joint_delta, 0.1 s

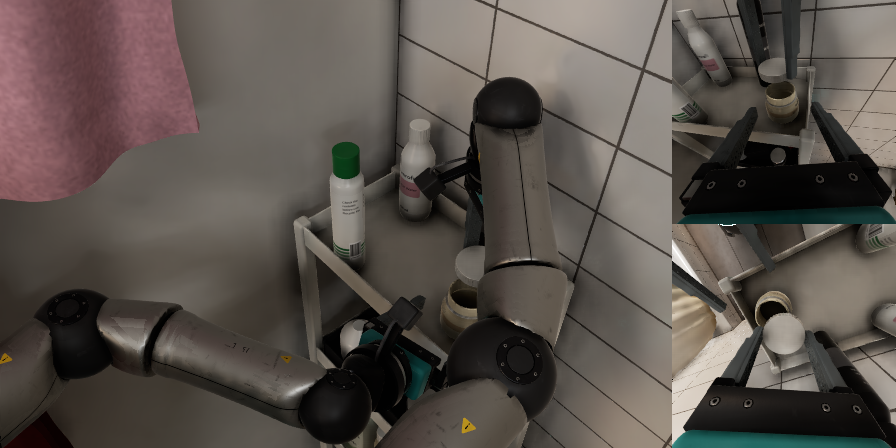R joints 98 43 -73 49 -101 111 -103, 501 -369 98, 0 0 -100, 95 30 0, 60. L joints 90 -21 -96 84 22 -71 -92, 420 -329 73, 78 -50 -39, -54 -84 0, 80. Torso joints 207. Camera -66 -278 697, 72 12 -69, 12 -99 -4

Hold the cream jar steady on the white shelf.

R504500490498507497256490 L499499497501493499504500
